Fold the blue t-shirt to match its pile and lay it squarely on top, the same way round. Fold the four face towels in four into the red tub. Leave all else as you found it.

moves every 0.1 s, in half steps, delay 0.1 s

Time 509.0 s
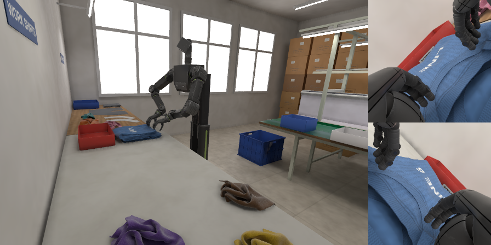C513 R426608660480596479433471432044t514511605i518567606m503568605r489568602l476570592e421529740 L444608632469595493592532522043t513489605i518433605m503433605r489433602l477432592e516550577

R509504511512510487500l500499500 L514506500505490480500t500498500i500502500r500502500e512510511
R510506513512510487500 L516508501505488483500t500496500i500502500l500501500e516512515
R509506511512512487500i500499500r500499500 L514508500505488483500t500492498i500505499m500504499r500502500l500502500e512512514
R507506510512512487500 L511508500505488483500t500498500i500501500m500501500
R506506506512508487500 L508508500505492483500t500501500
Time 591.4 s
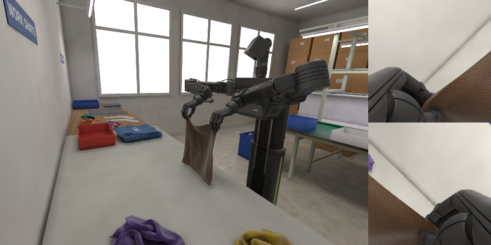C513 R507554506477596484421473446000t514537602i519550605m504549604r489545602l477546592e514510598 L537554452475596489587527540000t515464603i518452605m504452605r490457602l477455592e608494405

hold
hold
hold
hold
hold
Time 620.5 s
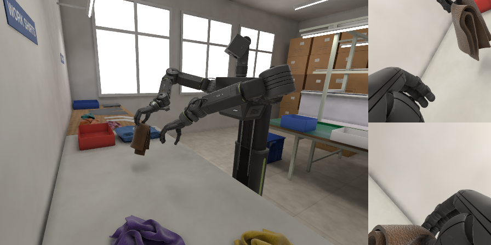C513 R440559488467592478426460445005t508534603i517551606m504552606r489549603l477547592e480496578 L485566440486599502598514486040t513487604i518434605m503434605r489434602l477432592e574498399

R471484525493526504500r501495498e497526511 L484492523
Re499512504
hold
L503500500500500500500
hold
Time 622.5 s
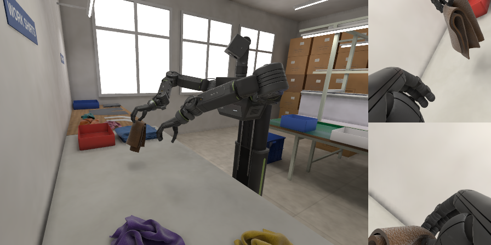C513 R436557491463590479421457455005t508534603i517551605m504552606r489549603l477547592e480499580 L483565442486599502597514482040t513487604i518434605m503434605r489434602l477432592e572497401

hold
hold
B501496500
B503489500
R500500503 B504482500
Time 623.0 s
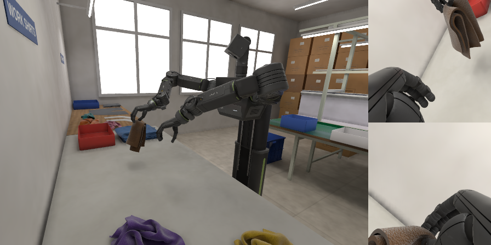C513 R434557492462590480422457455005t508534603i517551605m504552606r489549603l477547592e479499581 L481565444486599503597514482040t513487604i518434605m503434605r489434602l477432592e570497402

R496502507499500499500 B506475500
B508469500
B510463500
B511457500
B512452500
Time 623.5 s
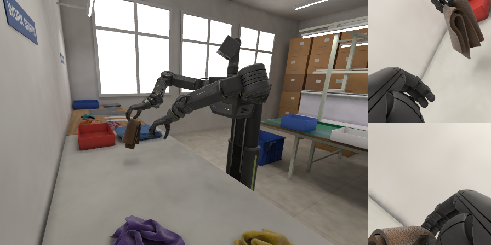C513 R421557506463591479421458455005t508534603i517551605m504552606r489549603l477547592e467499594 L468565458486599502597514482040t513487604i518434605m503434605r489434602l477432592e558497415

L502498504 B513447500
B514443500
B515438500
B516435500
B517433500
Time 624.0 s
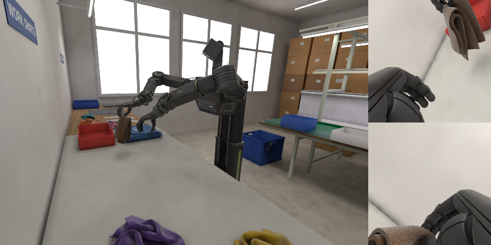C513 R401557527463591479421458455005t508534603i517551605m504552606r489549603l477547592e445499617 L448565479486599502597514482040t513487604i518434605m503434605r489434602l477432592e537497437

B518431500
B518430500
B518429500
B518429499
B517429499
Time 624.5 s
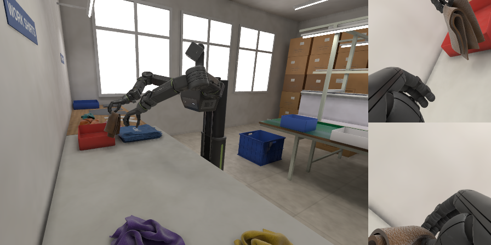C513 R375558555463591479421458455005t508534603i517551605m504552606r489549603l477547592e419499644 L422565506486599502597514482040t513487604i518434605m503434605r489434602l477432592e511497464

B517431500
B517433500
B516436500
B515440500
B514444500
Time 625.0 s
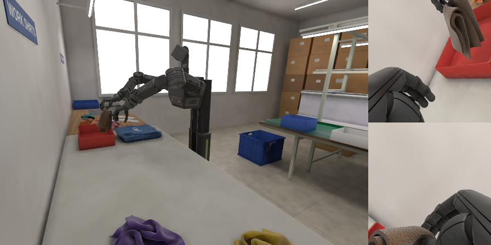C513 R350558581463591479421458455005t508534603i517551605m504552606r489549603l477547592e395499670 L397565532486599502597514482040t513487604i518434605m503434605r489434602l477432592e486497490

B513448500
B512452500
B511458500
B509464500
B507471500
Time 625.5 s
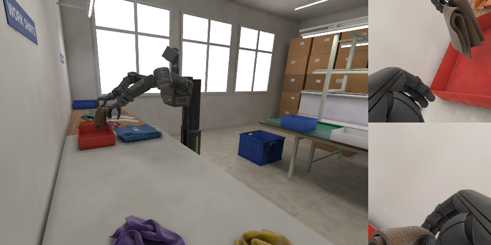C513 R332558600463591479421458455005t508534603i517551605m504552606r489549603l477547592e378499688 L379565552486599502597514482040t513487604i518434605m503434605r489434602l477432592e470497508

B506477500
B504484500
B503490500
hold
hold
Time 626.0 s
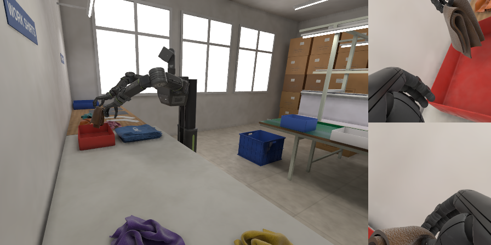C513 R328558604463591479421458455005t508534603i517551605m504552606r489549603l477547592e373499693 L375565556486599502597514482040t513487604i518434605m503434605r489434602l477432592e464497514

hold
hold
hold
hold
hold
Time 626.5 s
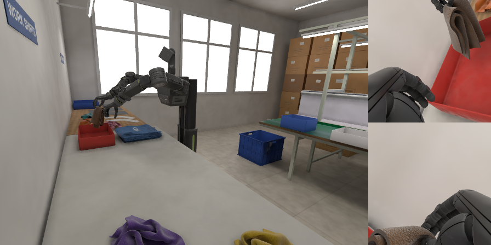C513 R328558604463591479421458455005t508534603i517551605m504552606r489549603l477547592e373499693 L375565556486599502597514482040t513487604i518434605m503434605r489434602l477432592e464497514

hold
hold
hold
hold
hold
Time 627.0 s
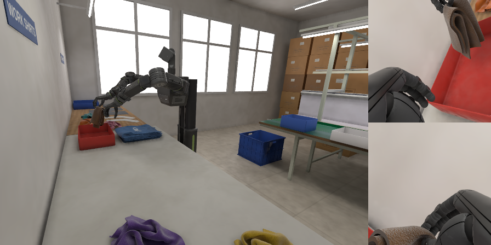C513 R328558604463591479421458455005t508534603i517551605m504552606r489549603l477547592e373499693 L375565556486599502597514482040t513487604i518434605m503434605r489434602l477432592e464497514

hold
hold
hold
hold
hold
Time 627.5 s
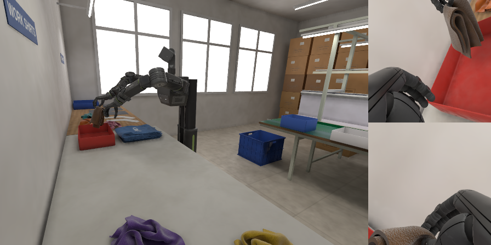C513 R328558604463591479421458455005t508534603i517551605m504552606r489549603l477547592e373499693 L375565556486599502597514482040t513487604i518434605m503434605r489434602l477432592e464497514

hold
hold
hold
hold
hold
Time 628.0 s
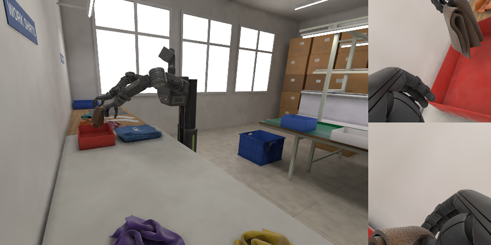C513 R328558604463591479421458455005t508534603i517551605m504552606r489549603l477547592e373499693 L375565556486599502597514482040t513487604i518434605m503434605r489434602l477432592e464497514

hold
hold
hold
hold
hold
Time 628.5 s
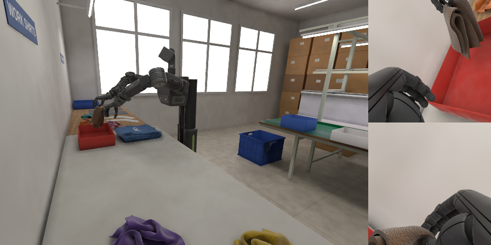C513 R328558604463591479421458455005t508534603i517551605m504552606r489549603l477547592e373499693 L375565556486599502597514482040t513487604i518434605m503434605r489434602l477432592e464497514

hold
hold
R474500498 L485500507500502503500
R446504495499500501500 L465502516502506504500
R423506493 L450504521502508504500
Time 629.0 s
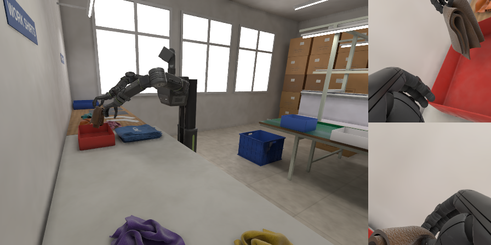C513 R323558603463590479421457455005t508534603i517551605m504552606r489549603l477547592e372499692 L372565557485599503597515480040t513487604i518434605m503434605r489434602l477432592e462498514

R415510493497500503500e491510469 L444504524503508506500
R414508495 L443504525502508507500
R416508495499500504500 L445502525502508507500
R416506495 L445502525502508507500
R416506492 L444502524502510507500
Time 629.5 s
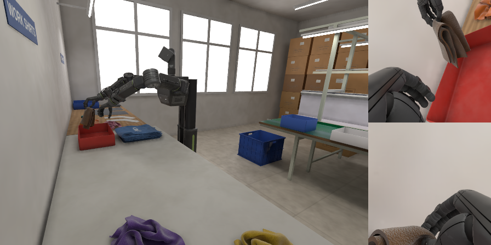C513 R305560602462590478422456455005t508534603i517551605m504552606r489549603l477547592e371502686 L360566562482598505595519475040t513487604i518434605m503434605r489434602l477432592e453499520

R415506493497502503500 L444502524502510507500
R415506493 L442502522502508507500e451504542
R415506493499500504500 L444502524502508507500
R415506493499500504500 L444502524502508507500
R415508493e497542422 L447502524502508507500e461542532
